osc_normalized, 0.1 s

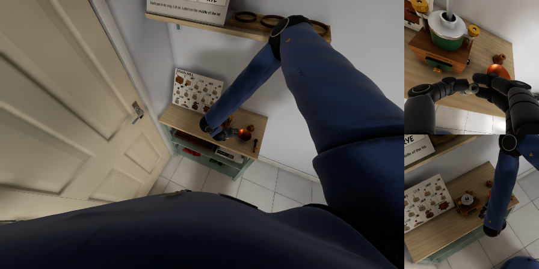R 661 -114 112, 58 -31 -75, -12 -95 30, 8, tips 0 -17 158, 15 10 158, -15 16 160. Base. Camera 126 7 930, 51 7 -86, 13 -99 0

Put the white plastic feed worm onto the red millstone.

[0.059, 0.027, 0.157, 0.009, 0.016, 0.127, 1.00, 0.000, 0.000, 0.000, 0.000, 0.000, 0.000, 0.000, 0.000, 0.000, 0.000, 0.000, 0.000]
